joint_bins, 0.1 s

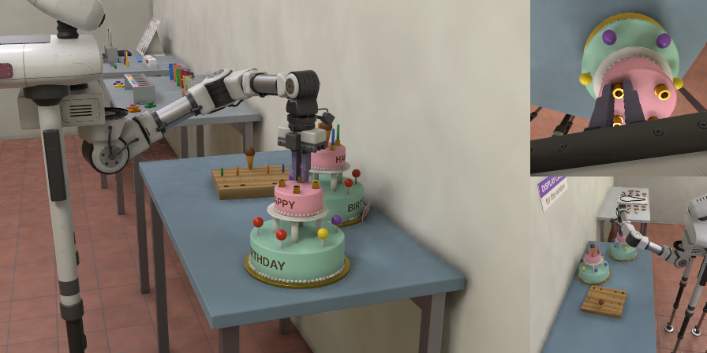R joints -11 113 84 85 67 97 69, 680 -310 217, 0 0 -100, 56 -83 0, 14. Torso joints 552. Base. Camera 148 -1759 709, 28 91 -30, 96 -29 0

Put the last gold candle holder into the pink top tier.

128 128 128 127 128 128 128 19 128 128 128 128
